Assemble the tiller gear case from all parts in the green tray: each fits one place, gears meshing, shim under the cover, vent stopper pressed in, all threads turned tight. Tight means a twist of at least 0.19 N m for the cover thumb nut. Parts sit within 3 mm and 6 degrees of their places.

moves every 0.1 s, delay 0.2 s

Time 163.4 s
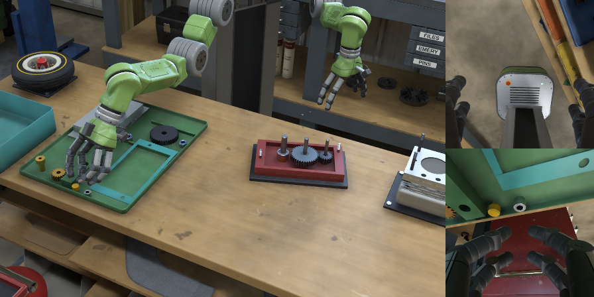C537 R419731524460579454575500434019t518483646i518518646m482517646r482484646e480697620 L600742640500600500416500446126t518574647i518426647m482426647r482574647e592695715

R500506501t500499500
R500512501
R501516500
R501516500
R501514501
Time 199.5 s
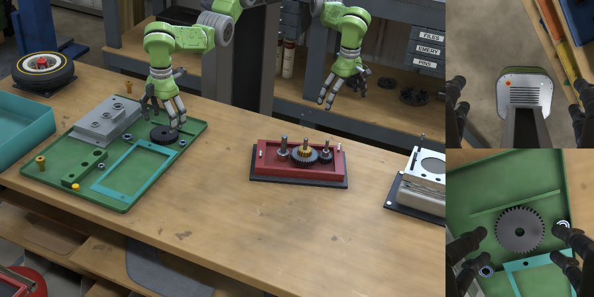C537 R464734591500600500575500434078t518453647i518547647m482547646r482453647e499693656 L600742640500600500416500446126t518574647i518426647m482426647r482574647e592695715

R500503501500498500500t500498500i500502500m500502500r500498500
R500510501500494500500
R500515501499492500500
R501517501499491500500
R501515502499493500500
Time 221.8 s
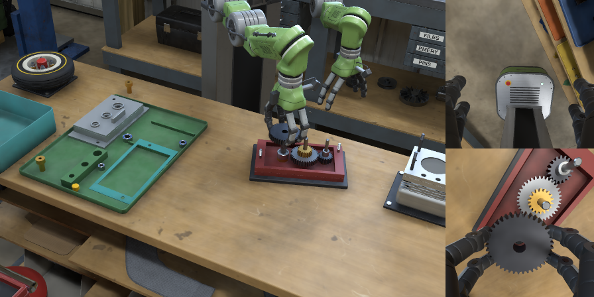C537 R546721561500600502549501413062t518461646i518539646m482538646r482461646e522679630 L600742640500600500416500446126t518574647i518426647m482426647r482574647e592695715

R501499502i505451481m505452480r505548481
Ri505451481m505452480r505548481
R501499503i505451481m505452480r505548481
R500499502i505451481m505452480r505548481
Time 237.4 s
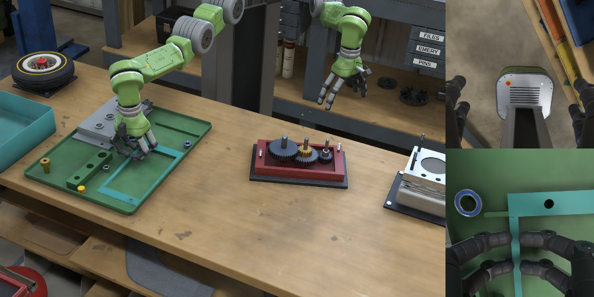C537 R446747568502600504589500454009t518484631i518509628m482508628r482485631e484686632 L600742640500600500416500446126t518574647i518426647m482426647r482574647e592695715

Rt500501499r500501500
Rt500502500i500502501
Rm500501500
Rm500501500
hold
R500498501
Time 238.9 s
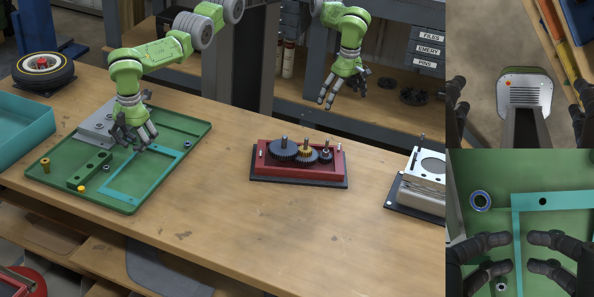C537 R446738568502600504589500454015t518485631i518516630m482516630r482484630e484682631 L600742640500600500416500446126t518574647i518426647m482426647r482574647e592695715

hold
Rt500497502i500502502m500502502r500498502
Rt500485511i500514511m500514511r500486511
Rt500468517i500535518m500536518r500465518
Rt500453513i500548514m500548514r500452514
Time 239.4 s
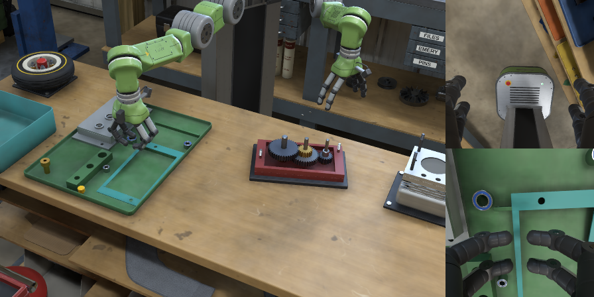C537 R446737568502600504589500454015t518485631i518516630m482516630r482484630e484682631 L600742640500600500416500446126t518574647i518426647m482426647r482574647e592695715

Rt500458505i500543505m500543505r500457505
Rt500473498i500527498m500526498r500473498
Rt500489498
Rm500504499r500496499
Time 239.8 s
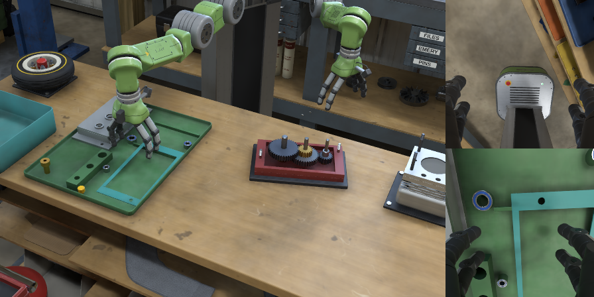C537 R446737568502600504589500454109t518437649i518562649m482562649r482438649e484682631 L600742640500600500416500446126t518574647i518426647m482426647r482574647e592695715

hold
hold
R509494496499500500500t500502500i500498500m500498500r500502500
R518490490498500501500
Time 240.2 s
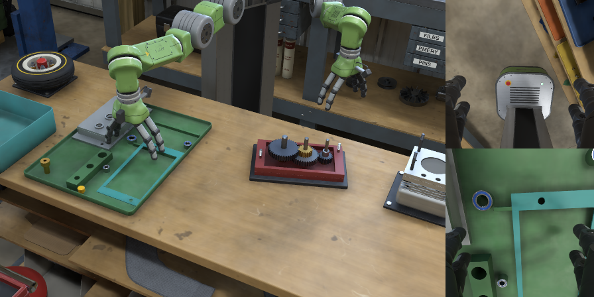C537 R446737568502600504589500454126t518426647i518574646m482574647r482426647e484682631 L600742640500600500416500446126t518574647i518426647m482426647r482574647e592695715

R524491485497500501500
R525496484497500501500
R521499488498500501500
R514499492
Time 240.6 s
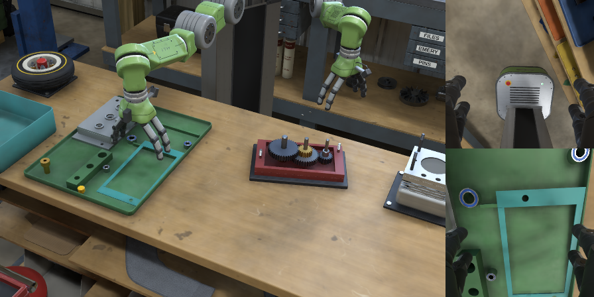C537 R450735564501600503589500454126t518428647i518572647m482572647r482428647e486682630 L600742640500600500416500446126t518574647i518426647m482426647r482574647e592695715

R507499497499500500500
hold
hold
R502504490499498500500
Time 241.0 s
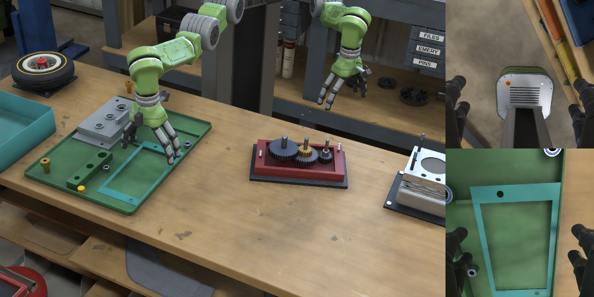C537 R458735559500600501589500454126t518428647i518572647m482572647r482428647e489683629 L600742640500600500416500446126t518574647i518426647m482426647r482574647e592695715

R504510478499496500500
R505512471500495500500
R505512473500495500500
R503513483499496500500
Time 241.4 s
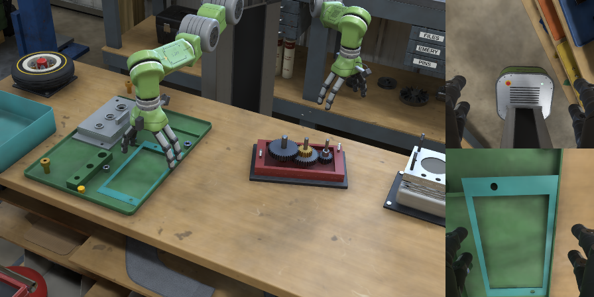C537 R459737555500600500590500456126t518428647i518572647m482572647r482428647e488683625 L600742640500600500416500446126t518574647i518426647m482426647r482574647e592695715

R502514495
R501511502
R499507503
R497503502
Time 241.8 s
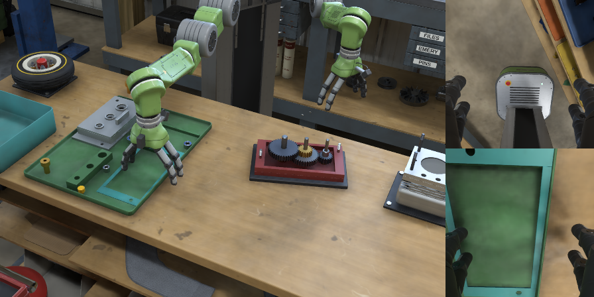C537 R460743546500600500592500461126t518428647i518572647m482572647r482428647e487682619 L600742640500600500416500446126t518574647i518426647m482426647r482574647e592695715

R495501502
R493499503
R493499504
R493499505
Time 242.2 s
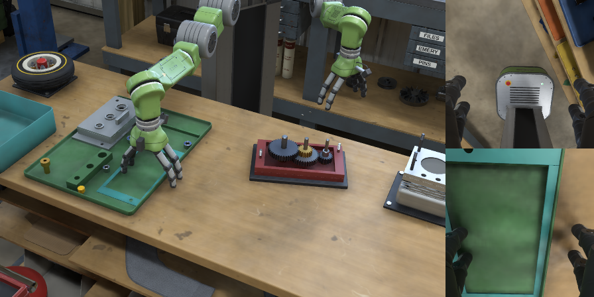C537 R459745547500600500592500461126t518428647i518572647m482572647r482428647e487684619 L600742640500600500416500446126t518574647i518426647m482426647r482574647e592695715

R493499505
R494499504
R496499502
hold
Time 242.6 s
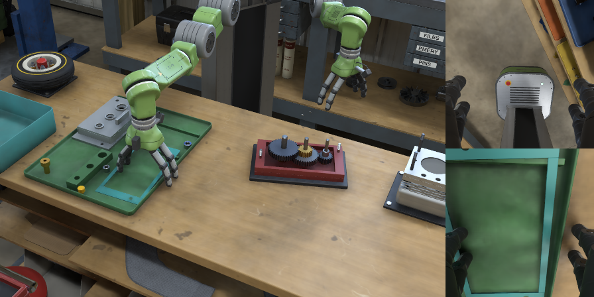C537 R456745549500600499592500461126t518429647i518572647m482572647r482428647e486684620 L600742640500600500416500446126t518574647i518426647m482426647r482574647e592695715

R500498501
R501495501
R502492501
R502487501
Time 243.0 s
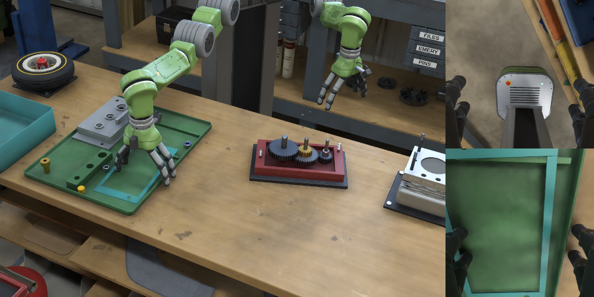C537 R455745549500600500592500461126t518429647i518572647m482572647r482428647e485684620 L600742640500600500416500446126t518574647i518426647m482426647r482574647e592695715

R501484503
R499484510
R498489519
R497491524
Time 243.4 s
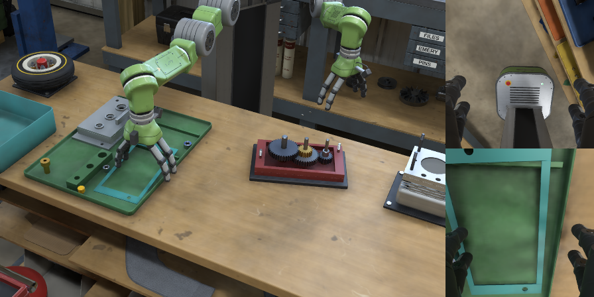C537 R455741549500600499592500461126t518429647i518572647m482572647r482428647e485682620 L600742640500600500416500446126t518574647i518426647m482426647r482574647e592695715

R496491525
R496492524
R497493522
R499495515
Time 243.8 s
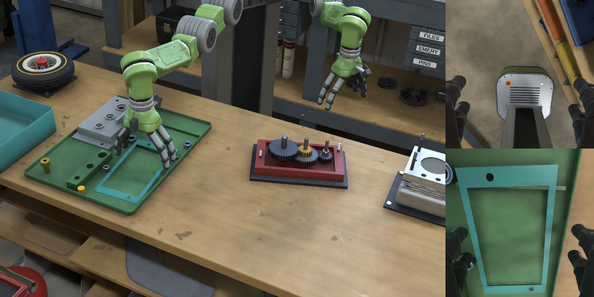C537 R454737557500600499592500461126t518429647i518572647m482572647r482428647e487683627 L600742640500600500416500446126t518574647i518426647m482426647r482574647e592695715

hold
hold
hold
hold
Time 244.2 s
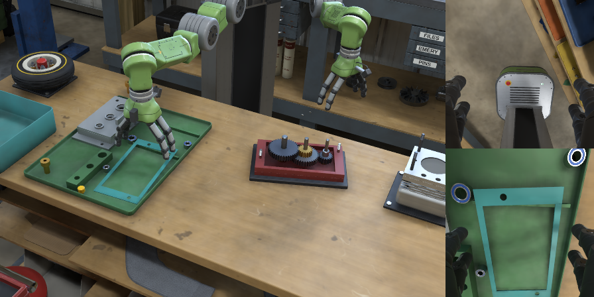C537 R454735563500600499592499461126t518429647i518572647m482572647r482428647e488684632 L600742640500600500416500446126t518574647i518426647m482426647r482574647e592695715

R501499505
R502499507
R502499506
hold
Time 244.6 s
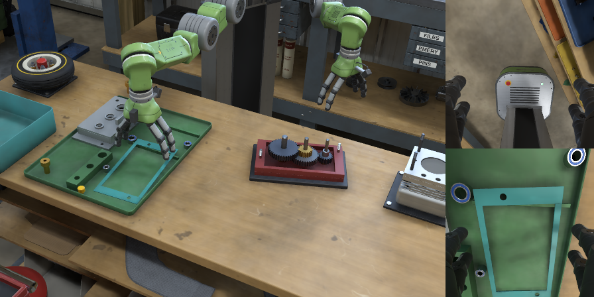C537 R454735563500600499592500461126t518429647i518572647m482572647r482428647e488684632 L600742640500600500416500446126t518574647i518426647m482426647r482574647e592695715

hold
hold
hold
R500506502
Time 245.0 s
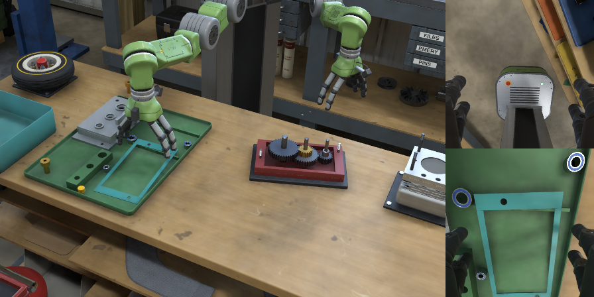C537 R454735565500600499592500461126t518429647i518572647m482572647r482428647e488684633 L600742640500600500416500446126t518574647i518426647m482426647r482574647e592695715

R500512502
R500516502
R500515501
R500513501
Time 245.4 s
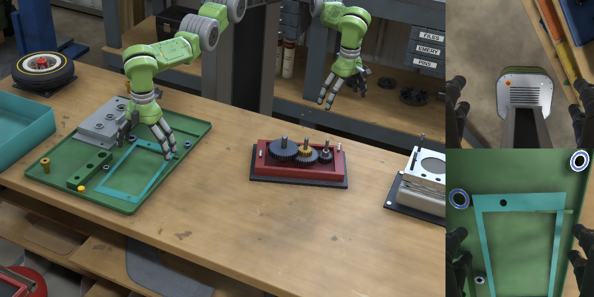C537 R454737565500600500592500461126t518429647i518572647m482572647r482428647e488686633 L600742640500600500416500446126t518574647i518426647m482426647r482574647e592695715

R501511501
R501508501
R500505501
R500501501
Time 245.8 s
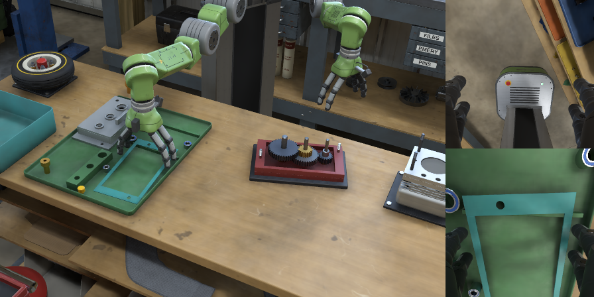C537 R454743565500600500592500461126t518429647i518572647m482572647r482428647e488689634 L600742640500600500416500446126t518574647i518426647m482426647r482574647e592695715

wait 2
Rt500503500i500497500m500497500r500503500
Rt500503501i500494502m500494502r500505502
Rt500510503i500484504m500484504r500516504
Rt500517504i500474505m500474505r500526505
Rt500519504i500472505m500473505r500528505
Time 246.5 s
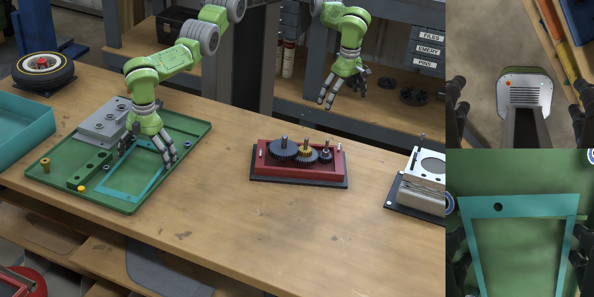C537 R454745565500600500592500461125t518429646i518570647m482570647r482429647e488689634 L600742640500600500416500446126t518574647i518426647m482426647r482574647e592695715

R500500501
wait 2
R500498501
R500495501
R500492501
R500490502
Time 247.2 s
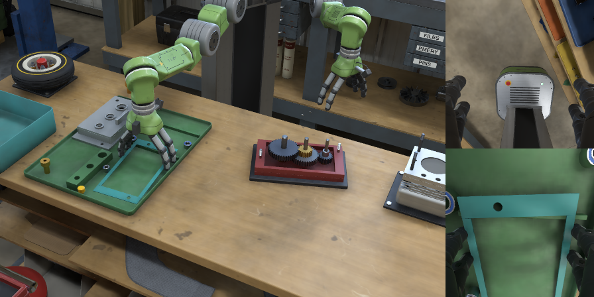C537 R454745565500600500592500461123t518430647i518569647m482569647r482431647e488689634 L600742640500600500416500446126t518574647i518426647m482426647r482574647e592695715

R500487502
R500485501
R501482501500499500500
R501479501
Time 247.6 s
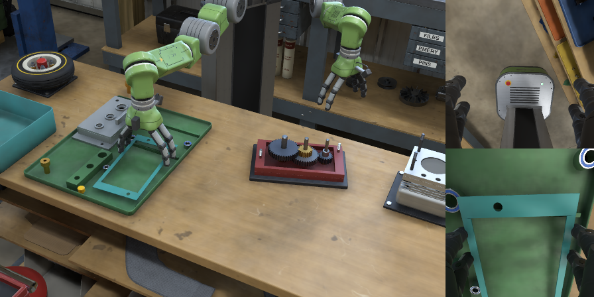C537 R454742565500600500592500461123t518430647i518569647m482569647r482431647e488688634 L600742640500600500416500446126t518574647i518426647m482426647r482574647e592695715

R505474501500497500500
R509470501500494500500
R518469501500489500500
R525472501500485500500
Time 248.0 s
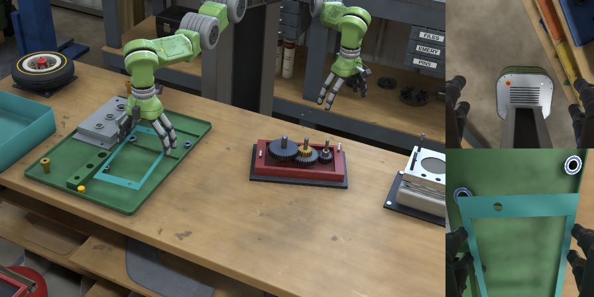C537 R455732565500600499593500464123t518430647i518569647m482569647r482431647e488684633 L600742640500600500416500446126t518574647i518426647m482426647r482574647e592695715

R529477501500483500500
R530483501500482500500
R530488500500481500500
R531493500500481500500
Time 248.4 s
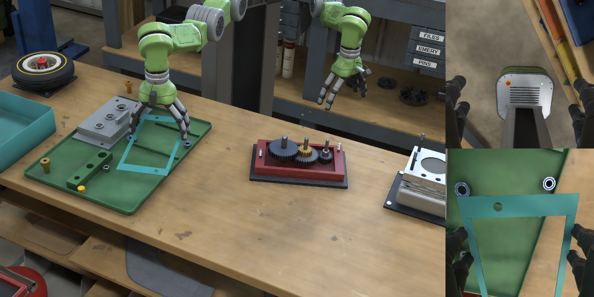C537 R465721564500600499599500485123t518430647i518569647m482569647r482431647e492678634 L600742640500600500416500446126t518574647i518426647m482426647r482574647e592695715

R531496500499481499500
R531497500499482499500e510505503
R531498501499482500500
R532499501500482500500
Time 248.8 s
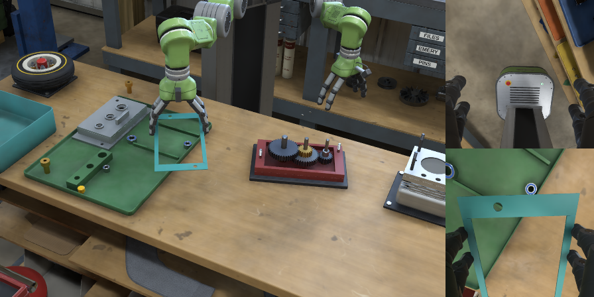C537 R477719563500600498600500509123t518430647i518569647m482569647r482431647e497676636 L600742640500600500416500446126t518574647i518426647m482426647r482574647e592695715

R531499501500481500500
R531499501499481499500
R531499501499482499500
R532499501500482499500
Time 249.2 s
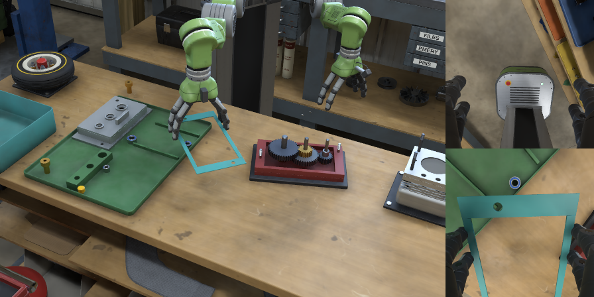C537 R491719563500600498592501538123t518430647i518569647m482569647r482431647e502677637 L600742640500600500416500446126t518574647i518426647m482426647r482574647e592695715

R532499501500481499500
R532498501499481499500
R532499501499482500500
R532499502499482500500
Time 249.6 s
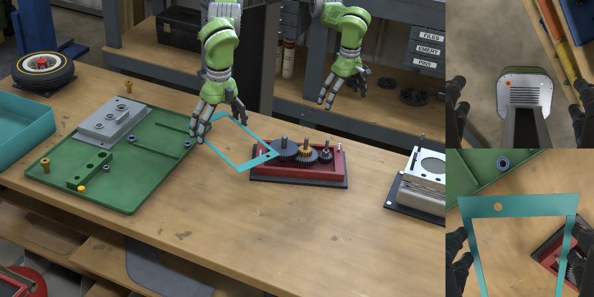C537 R504719562502600498579500562123t518430647i518569647m482569647r482431647e506677638 L600742640500600500416500446126t518574647i518426647m482426647r482574647e592695715

R532499502499481499500
R531498502500481499500
R531498502500482499500
R532499502499482499500
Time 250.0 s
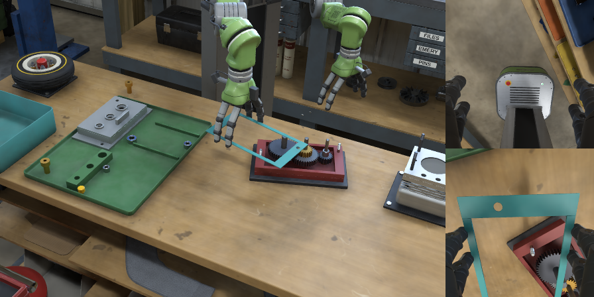C537 R518719562503600497559501581123t518430647i518569647m482569647r482431647e510677638 L600742640500600500416500446126t518574647i518426647m482426647r482574647e592695715

R532500502499482499500
R531500502499482499500
R531503503500481499500
R530509503500482499500
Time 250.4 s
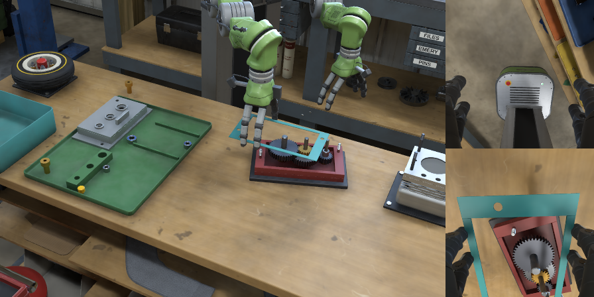C537 R529719562503600498539500592123t518431647i518569647m482569647r482431647e514676636 L600742640500600500416500446126t518574647i518426647m482426647r482574647e592695715

R524516502499486499500
R517521502499491499500
R508520502
R502514501
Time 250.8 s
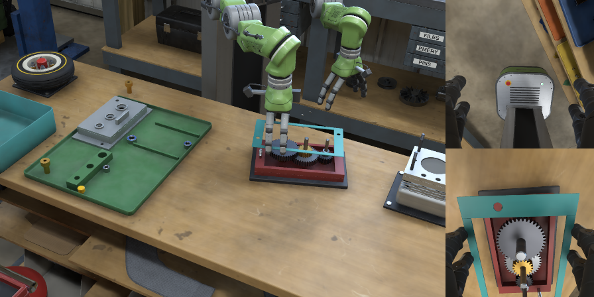C537 R542723562504600499515500599123t518431647i518569647m482569647r482431647e518677635 L600742640500600500416500446126t518574647i518426647m482426647r482574647e592695715

R499507501500499499500
hold
R500499501499500500500
hold
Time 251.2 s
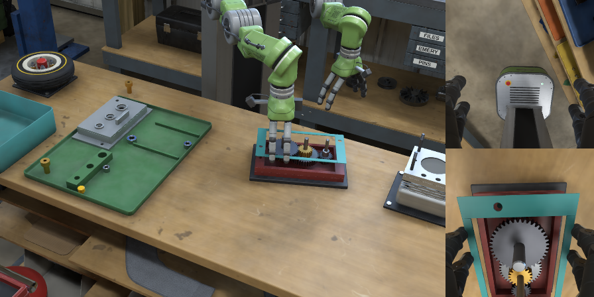C537 R544730562505600499511500599123t518431647i518569647m482569647r482431647e519681635 L600742640500600500416500446126t518574647i518426647m482426647r482574647e592695715

hold
R500501501
R500503501500501499500
R500504502
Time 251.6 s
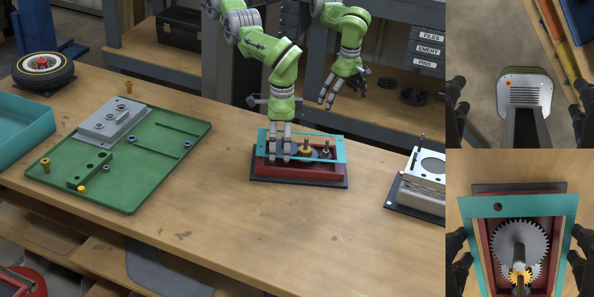C537 R544730562505600498511501599123t518431647i518569647m482569647r482431647e519681635 L600742640500600500416500446126t518574647i518426647m482426647r482574647e592695715

R499505502
R499506502
R500506501
R500504501
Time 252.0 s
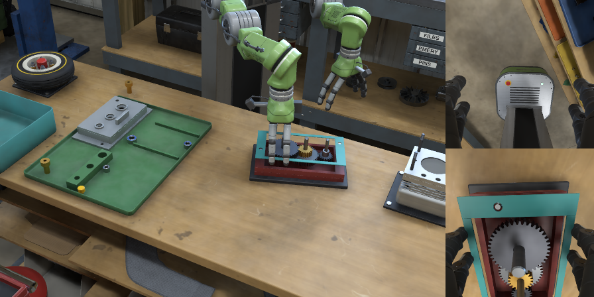C537 R544732562506600499512501599123t518431647i518569647m482569647r482431647e518682636 L600742640500600500416500446126t518574647i518426647m482426647r482574647e592695715

hold
hold
hold
R501503501
R501508500
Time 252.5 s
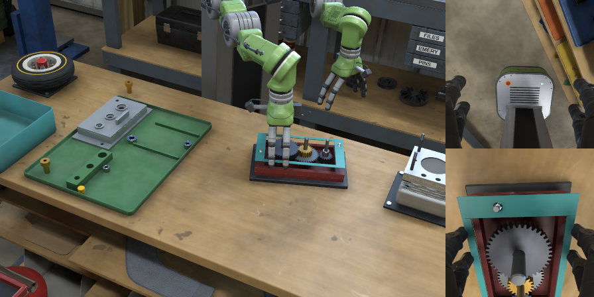C537 R544734562506600499512501599123t518431647i518569647m482569647r482431647e518683636 L600742640500600500416500446126t518574647i518426647m482426647r482574647e592695715

R501509500
R500506500t500513503i500480504m500480504r500520504
Rt500504501i500493502m500493502r500507502
R499500502500500500500t500499500i500501500m500501500r500499500
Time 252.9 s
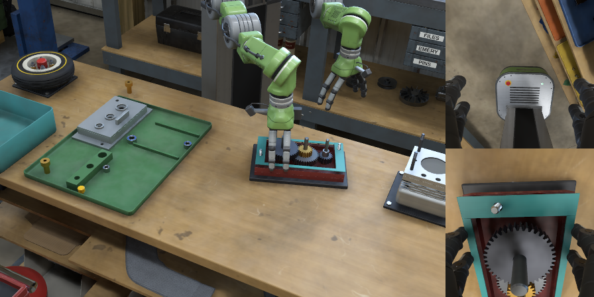C537 R544737562506600499512501599123t518430647i518569647m482569647r482431647e518684636 L600742640500600500416500446126t518574647i518426647m482426647r482574647e592695715

Rt500499500i500501500m500501500r500499500
R500499501t500498500i500502500m500502500r500498500
hold
hold
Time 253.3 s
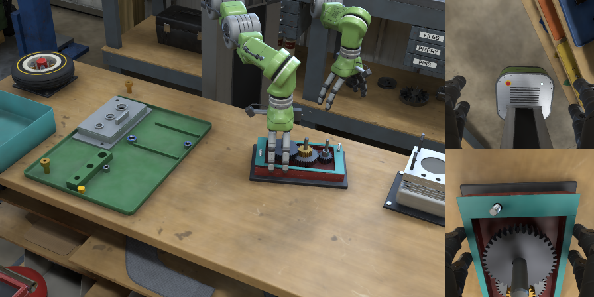C537 R544737562505600499512500599126t518428647i518571647m482571647r482429647e518685636 L600742640500600500416500446126t518574647i518426647m482426647r482574647e592695715

Rt500499500i500501500m500501500
Rr500499500
Ri500501500m500501500
Ri500501500
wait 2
R500495501
R500491501
hold
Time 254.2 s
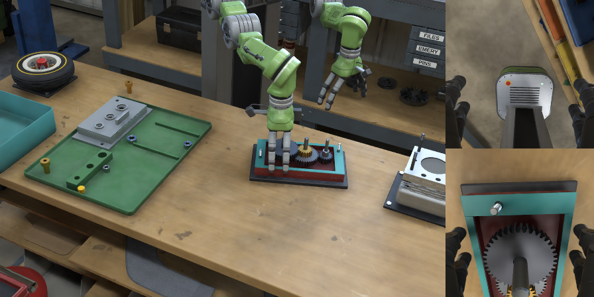C537 R544737562506600499512501599126t518426647i518574647m482574647r482426647e518685636 L600742640500600500416500446126t518574647i518426647m482426647r482574647e592695715

R499497501
hold
R500499501
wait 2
R500497501 L500498501
R500491501e501502498 L500492501e500491500
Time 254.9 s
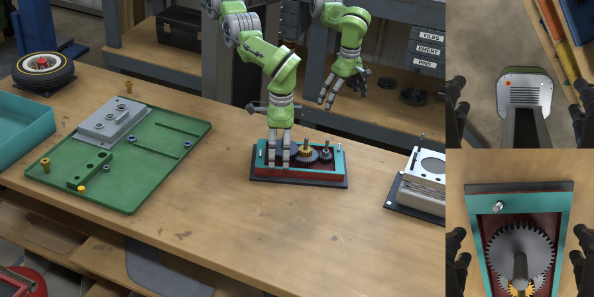C537 R544735562506600499512500599126t518426647i518574647m482574647r482426647e518684636 L600742640500600500416500446126t518574647i518426647m482426647r482574647e592695715

R500485501e501498498 L500486501e500487500
R500487501e500493499 L500487501e500489499
R500490501e500491500 L500491501e500492499
R500492502e500492500 L500493501e500492500
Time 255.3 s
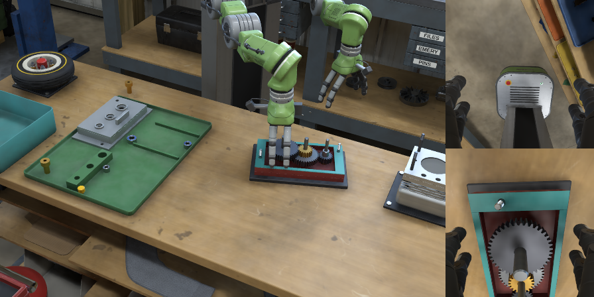C537 R544733562506600499512501599126t518426647i518574647m482574647r482426647e519684635 L600740640500600500416500446126t518574647i518426647m482426647r482574647e592692715

R500490501e500491500 L500490501e500491500
R500490501e500490499 L500489501e500491500
R500489501e500490499 L500490501e500491500
R500489501e500491500 L500491501e500491500
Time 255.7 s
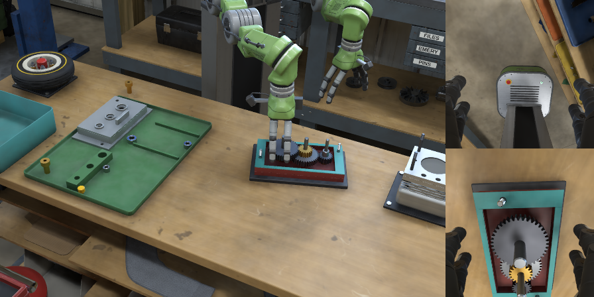C537 R544728562506600499512501599126t518426647i518574647m482574647r482426647e519680635 L600735640500600500416500446126t518574647i518426647m482426647r482574647e592689715

R500491501e500492500 L500491501e500491500
R500491501e500492500 L500491501e500491500
R500490501e500491500 L500490501e500491500
R499490501e500491500 L499491501e500492500
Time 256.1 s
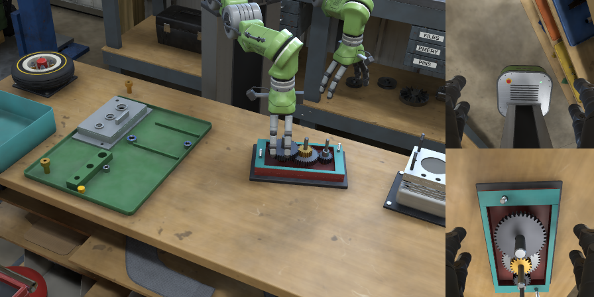C537 R544725562506600499512501599126t518426647i518574647m482574647r482426647e519676635 L600732640500600500416500446126t518574647i518426647m482426647r482574647e592685715

R499491501e500491500 L499491501e500492500
R500492501e500492500 L500492501e500492500
R500490501e500491500 L500491501e500491500
R500490501e500491500 L500490502e500491500
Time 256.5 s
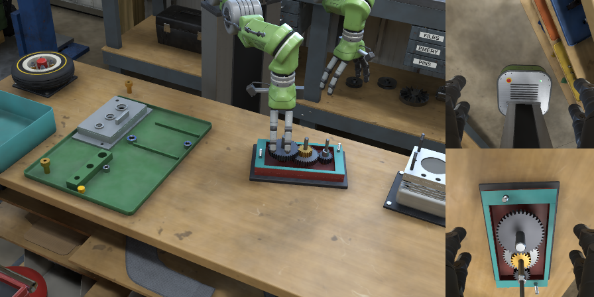C537 R544721562506600499512501599126t518426647i518574647m482574647r482426647e518672635 L600728640500600500416500446126t518574647i518426647m482426647r482574647e592681715

R500490501e500491500 L500490501e500491500
R500490502e500491500 L500490501e500491499
R500490502e500491500 L500491501e500491499
R500491501e500491499 L500491501e500491500
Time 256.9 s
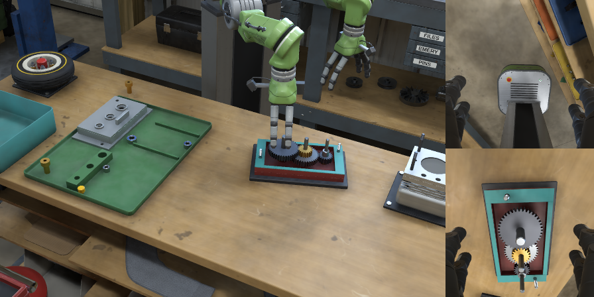C537 R544717562506600499512501599126t518426647i518574647m482574647r482426647e519669635 L600724640500600500416500446126t518574647i518426647m482426647r482574647e592678715

R500490501e500491499 L500491501e500491500
R500490501e500491499 L500490501e500491500
R500490501e500491500 L500491501e500492500
R500491501e500492500 L500491502e500492500
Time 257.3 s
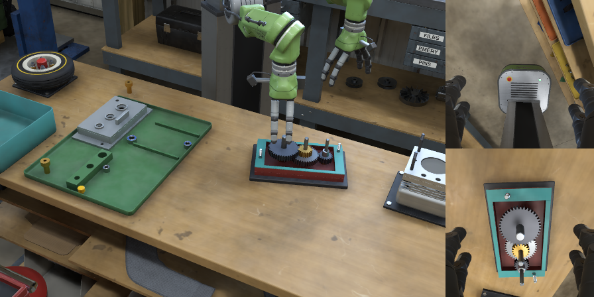C537 R544713562506600499512500599126t518426647i518574647m482574647r482426647e519665635 L600720640500600500416500446126t518574647i518426647m482426647r482574647e592674715

R500491501e500492500 L500492501e500492500
R500493501e500493500 L500494501e500493500
Re500495500 Le500495500
Re500497500 Le500497500
